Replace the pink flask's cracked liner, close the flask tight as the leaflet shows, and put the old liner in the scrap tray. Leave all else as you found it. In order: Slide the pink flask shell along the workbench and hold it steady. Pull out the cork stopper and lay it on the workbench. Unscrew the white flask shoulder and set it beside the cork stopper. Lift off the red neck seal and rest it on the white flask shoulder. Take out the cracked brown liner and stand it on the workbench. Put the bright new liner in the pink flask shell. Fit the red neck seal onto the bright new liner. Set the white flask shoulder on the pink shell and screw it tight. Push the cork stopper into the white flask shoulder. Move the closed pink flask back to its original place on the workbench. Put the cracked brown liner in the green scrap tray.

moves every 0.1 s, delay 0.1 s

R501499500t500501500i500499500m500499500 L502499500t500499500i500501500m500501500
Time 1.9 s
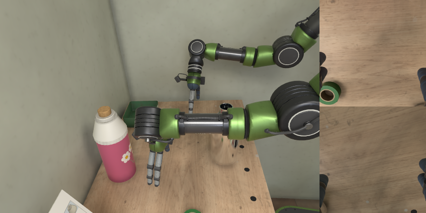C532 R521643474493600496527505596126t500425646i512574647m488574647e613590469 L484643388493600502531500595126t500575645i512426647m488426647e568577357

R500492497500500501500t500509500i500491500m500491500 L501497501501500503500t500491500i500509500m500509500
R499480492501499503500t500507502i500496501m500496501 L501493502502500507500t500493502i500504501m500504501
R497465486502498506500t500520505i500486504m500486504 L501488504504499512500t500480505i500515504m500515504
R496452481503497508500t500503499i500497499m500497499 L501483505505499516500t500497499i500504499m500504499
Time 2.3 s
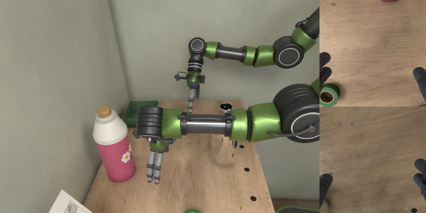C532 R520637472490600497526505597114t500435648i512567648m488567648e614590468 L484641389486599504531500595115t500565648i512433648m488433648e572581357

R494445478503496509500t500498497i500499498m500499498 L500480506506499519500t500501498i500501499m500501499
R494442476503496510500t500495496i500502497m500502497 L500479506507499521500t500505497i500498498m500498498
R493441476503496510500t500505500i500497500m500497500 L499480507507499521500t500492501i500506501m500506501
R493441477503496510500t500523502i500483502m500483502 L499480507507499521500t500475502i500519502m500519502
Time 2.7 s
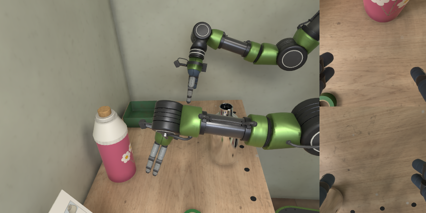C532 R518617464479598500521504598110t500437646i512563647m488563647e614591464 L483634392463592511530500596108t500563646i512438647m488438647e584591355

R493441477503496510500t500499500i500499500m500499500 L499480507507499521500t500496500i500503500m500503500
R493441477502496510500i500504499m500504499 L499480507507499521500t500509498i500494498m500494498
R493441477502496510500 L499480507506499521500
R494441477502496510500 L499480507506499521500
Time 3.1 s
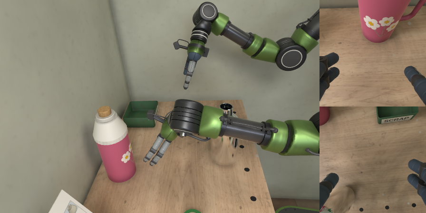C532 R514597456467594502515503599107t500437646i512561647m488561647e610588462 L481627394441579517528500596104t500561646i512440647m488440647e594597354

R494441477502496510500 L499481508506499521500
R494441477502496510500 L499481508506499521500
R493442477502496510500 L499481508506499522500i500499500m500499500
R493442477502497511500 L499481507506499522500
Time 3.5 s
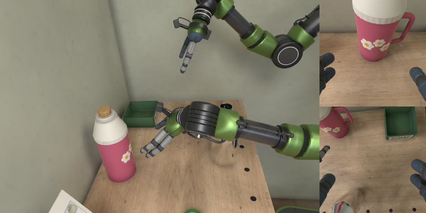C532 R511576448455589503510502599109t500436646i512562647m488562647e603583459 L480620397423560522527500596109t500564646i512438647m488438647e603601353

R493442477502497511500 L499481507506499521500
R494441477501497511500 L498480507506499521500
R494441477501496510500 L498481508506499521500
R493441477501496510500 L498482507506499521500
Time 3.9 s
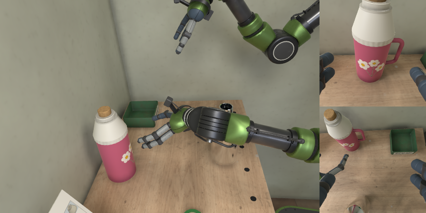C532 R508555440444583503506501600109t500436646i512562647m488562647e596576455 L479613400410536524526500597110t500564646i512437647m488437647e609603352

R493442478501496510500 L499485506505499518500
R494444479501497510500 L500488504504499513500
R495452482501497509500 L501493503502499508500
R497463486501498507500
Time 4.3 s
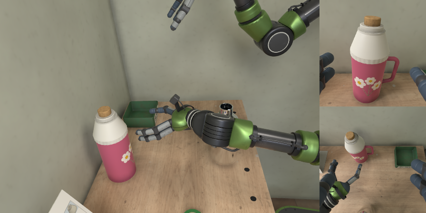C532 R505536432435576501502500600109t500436646i512562647m488562647e588566451 L478608401405519524525500597110t500564646i512437647m488437647e611604352

R499477491 L501498501500500502500
R500489496500499502500
R501496499
hold
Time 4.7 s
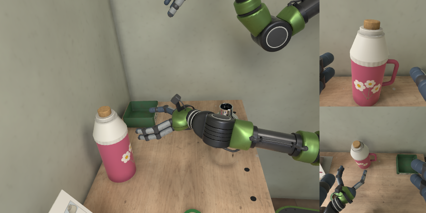C532 R504530430432573501501500600109t500436646i512562647m488562647e586563449 L478608401405517524525500597110t500564646i512437647m488437647e611604352

hold
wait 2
R503499501 L502498500
L503498500
R503499501
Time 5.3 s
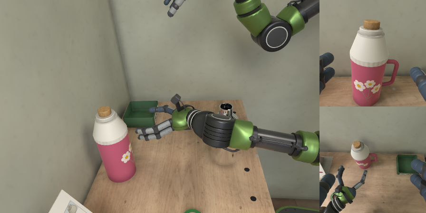C532 R505530430432573500500500600109t500436646i512562647m488562647e586563449 L478608401405517524525500597110t500564646i512437647m488437647e612604352

L502498501
hold
R502499500
hold
R502501500 L501501500
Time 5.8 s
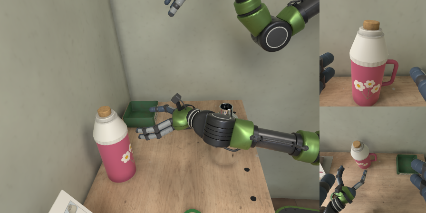C532 R505530430432573500500500600109t500436646i512562647m488562647e586564449 L478607402405517524525500597110t500564646i512437647m488437647e612604352

R502506500e500507501 L501506500e498506500
R502513500e500514501 L501513500e498514500
R502521501e500522501 L502521500e498522500
R501527501e501527501 L501527500e498525500
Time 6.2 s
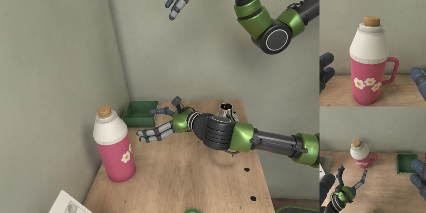C532 R505534430432573500500500600109t500436646i512562647m488562647e587568449 L478612402405517524525500597110t500564646i512437647m488437647e612608352

R501530501e502530501 L501530500e498526500
R501530500e502529501 L501530500e498526500
R502527500e501527501 L502527501e498525500
R502525500e500526501 L502525501e498525500
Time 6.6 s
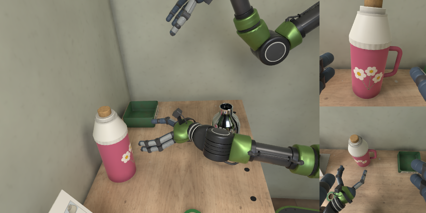C532 R505545430432573500500500600109t500436646i512562647m488562647e587578450 L478623402405517524525500597110t500564646i512437647m488437647e612617352

R502524500e500525501 L502524501e498525501
R501524500e499525501 L501524500e498525500
R501524500e500525501 L501525500e498525500
R501523501e499524501 L501523500e498525500
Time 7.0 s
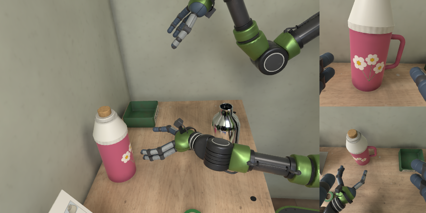C532 R505554430432573500500500600109t500436646i512562647m488562647e587587449 L478632402405517524525500597110t500564646i512437647m488437647e612626352

R502524501e500525501 L501524500e498525500
R502524501e500525501 L501523500e498525500
R502523500e499525500 L501523500e498525500
R502518500e497521500 L501518500e498525501
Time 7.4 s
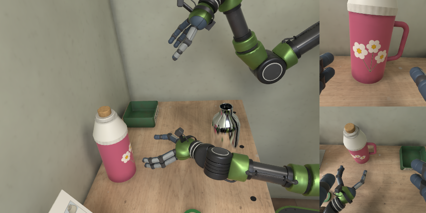C532 R505563430432573500500500600109t500436646i512562647m488562647e587596450 L478640402405517524525500597110t500564646i512437647m488437647e612635352

R501511500e497514500 L501511500e498518501
hold
hold
hold
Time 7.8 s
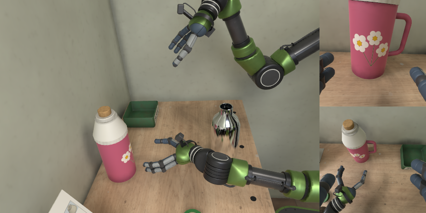C532 R505566430432573500500500600109t500436646i512562647m488562647e586599449 L478643401405517524525500597110t500564646i512437647m488437647e612640352

hold
hold
hold
L488502501500501500500t500509500i500491500m500491500
L473505501500503500500t500512500i500489500m500489500
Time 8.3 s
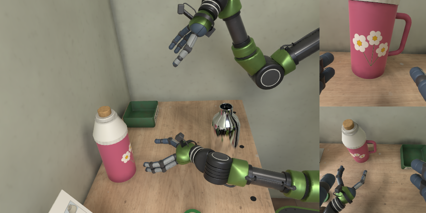C532 R505566430432573500500500600109t500436646i512562647m488562647e586599449 L478643402405517524525500597110t500564646i512437647m488437647e611640353

L456507503500504500500
L448509505500505500500
L451508509
L458507510
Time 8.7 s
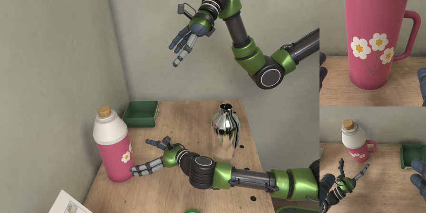C532 R505566430432573500500500600109t500436646i512562647m488562647e586599449 L463646403406517529529500596126t500576646i512426646m488426646e593632355

L465506511500501500500
L469504511
L473504510
L477503509
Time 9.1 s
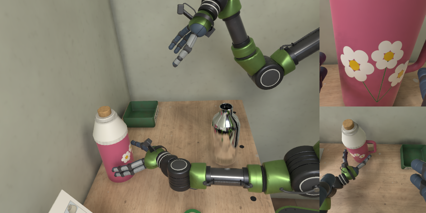C532 R505566430432573500500500600109t500436646i512562647m488562647e586599449 L449649407406517530531500595126t500576646i512426647m488426647e579623358

L485502506
hold
hold
hold
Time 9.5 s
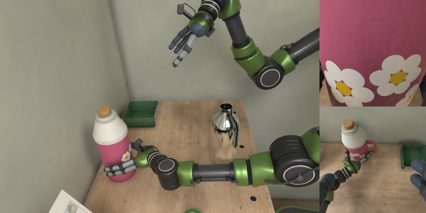C532 R505566430432573500500500600109t500436646i512562647m488562647e586599449 L444650408406517530531500595126t500576646i512426647m488426647e574618359

hold
R502501492500502496500 L502499500t500495500i500504500m500504500
R501502482499504492500 L502499500t500487500i500512500m500512500
R500503470499507486500 Li500512500m500512500
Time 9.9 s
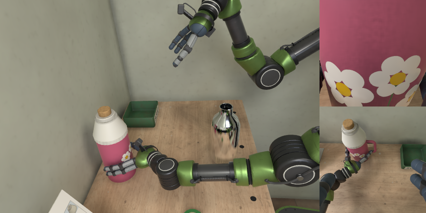C532 R505566429434575501502500600109t500436646i512562647m488562647e586598447 L444650408406517530531500595126t500572646i512429647m488429647e574618359

R499503463499509483500 Lt500490499i500511500m500511500
R500503459498510480500 Lt500490499i500498500m500498500
R500504458497510480500 L502497500t500494501i500505501m500505501
R500504459497510480500 L502491500t500477503i500520502m500520502
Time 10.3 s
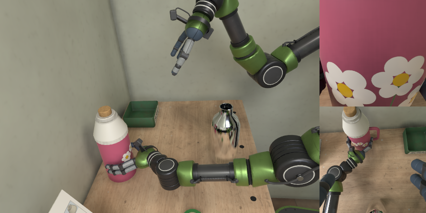C532 R505568416452587506512500599109t500436646i512562647m488562647e582589437 L444650408406517530531500595108t500561645i512436647m488436647e574618359

R500504459496510480500 L503484499t500462500i500536501m500536501
R500504459495510480500 L513476497500499500500t500456497i500538500m500538500
R501504460495510481500 L525471494500497500500t500454496i500539499m500539499
R501504461494509482500 L539472491500496500500
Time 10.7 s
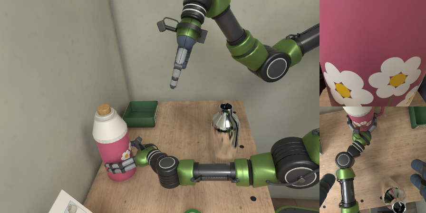C532 R504570401476597506525500597109t500436646i512562647m488562647e579578429 L446646407406518530530500595104t500560646i512438647m488438647e580623358

R502503463494509483500 L546474489500496501500
R502503470495507486500 L550479487500496501500
R501502479496505490500 L550484486500495501500
R501501489497503495500 L550488486501495501500
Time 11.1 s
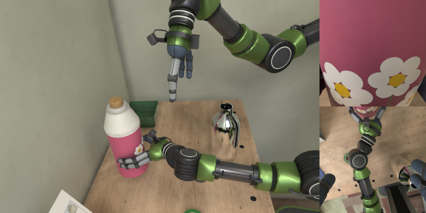C532 R505572388497600502534499594109t500436646i512562647m488562647e578568425 L461638403405519525525500597104t500559646i512438647m488438647e597634355

L549491485500495501500
L550493484500495501500
L550496483500495501500
L550499483500495501500
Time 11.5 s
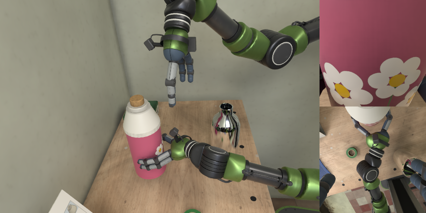C532 R505572386500600500536500593109t500436646i512562647m488562647e578567425 L478636397404519519519500598104t500559646i512438647m488438647e615641351

L549502483500495501500
L548506482500495501500
L546511482500495501500
L539518484500495501500
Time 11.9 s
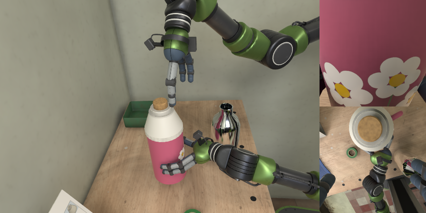C532 R505572386500600500536500593109t500436646i512562647m488562647e578567425 L495638391403518513513500599104t500559646i512438647m488438647e633643348

L530522488500496500500
L518521493500497500500
L509517497
L503513500
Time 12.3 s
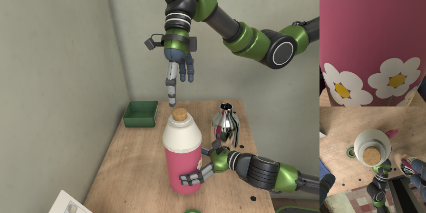C532 R505572386500600500536500593109t500436646i512562647m488562647e578567425 L505646387402518508509500600104t500559646i512438647m488438647e643643346

L502510501
L502506501
hold
hold
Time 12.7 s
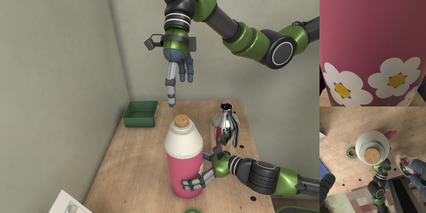C532 R505572386500600500536500593109t500436646i512562647m488562647e578567425 L505650387402518508508500600104t500559646i512438647m488438647e643643345

hold
L501499500
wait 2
R501499501
hold
R501498501
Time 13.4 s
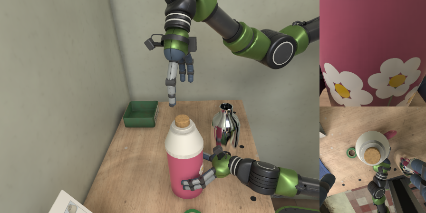C532 R505572386500600500536500593109t500436646i512562647m488562647e578567425 L505650386402518508508500600104t500559646i512438647m488438647e643643345

hold
hold
hold
R502511501t500504500i500496500m500496500
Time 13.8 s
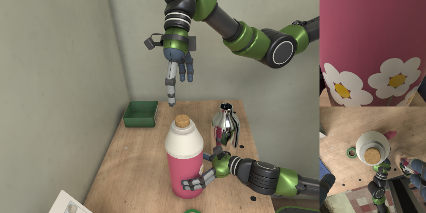C532 R504572386500600500536500593109t500436646i512562647m488562647e578567425 L505650386402518508508500600104t500559646i512438647m488438647e643643345

R502524501t500511500i500488500m500488500 L502500500
R502539501t500511500
R502546500t500511500i500488500m500488500
R502544500500500499500t500511500i500488500m500488500
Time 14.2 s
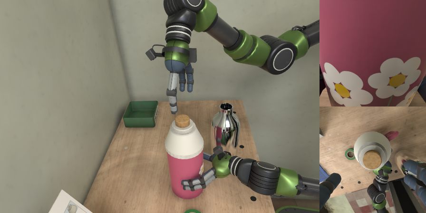C532 R505583386500600500536500593086t500447646i512550647m488550647e580575425 L505650386402518508508500600104t500559646i512438647m488438647e643643345

R502536500t500511500i500488500m500488500
R501527501t500511500i500488500m500488500
R501521501t500511500i500488500m500488500
R502513501t500512500i500488500m500488500
